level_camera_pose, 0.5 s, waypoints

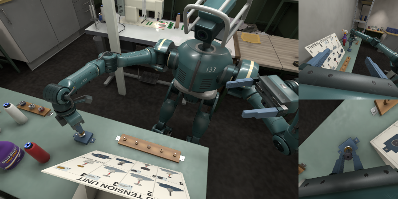R -294 572 349, 0 100 1, 74 0 -67, 25. L 259 309 292, -98 20 1, 2 7 100, 110. Base. Camera 1509, 2 74 67, 100 -2 0
R427643337500600501574500433025 L565577323402520501502507600110 B500500500

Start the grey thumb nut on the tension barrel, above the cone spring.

R427643337500600501574500433022
